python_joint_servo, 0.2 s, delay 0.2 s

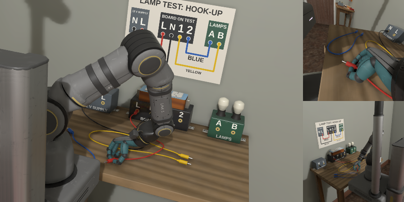R joints 73 45 35 116 12 53 -93, 309 -80 -1, -40 26 -88, 60 80 -3, 3, tips 14 26 91, 15 48 92, 6 36 62. Torso joints 520. Base. Camera -638 -376 596, 92 19 -35, 25 -96 13
arm.servo_j([1.269, 0.793, 0.611, 2.028, 0.218, 0.930, -1.625])
arm.gripper.move(0.003)
arm.move_thumb(0.014, 0.026, 0.091)
arm.move_index(0.015, 0.048, 0.092)
arm.move_middle(0.006, 0.036, 0.062)
torso.move(0.520)
base.move(0.000, 0.000, 0.000)

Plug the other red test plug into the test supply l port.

arm.servo_j([1.269, 0.796, 0.610, 2.028, 0.216, 0.929, -1.626])
arm.gripper.move(0.000)
arm.move_thumb(0.015, 0.030, 0.088)
arm.move_index(0.016, 0.045, 0.090)
arm.move_middle(0.006, 0.036, 0.057)
